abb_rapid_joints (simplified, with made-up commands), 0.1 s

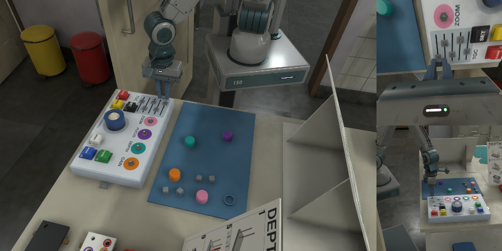R joints 28 25 -35 120 21 41 -54, 286 -357 71, 0 -1 -100, -39 -92 1, 13. Torso joints 477. Camera 959 -401 645, -67 12 -73, 17 99 1
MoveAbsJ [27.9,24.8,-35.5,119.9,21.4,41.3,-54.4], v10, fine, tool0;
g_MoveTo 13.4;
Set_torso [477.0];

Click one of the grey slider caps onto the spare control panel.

MoveAbsJ [28.5,25.6,-34.7,119.9,22.2,41.0,-55.0], v40, fine, tool0;
g_MoveTo 0.0;
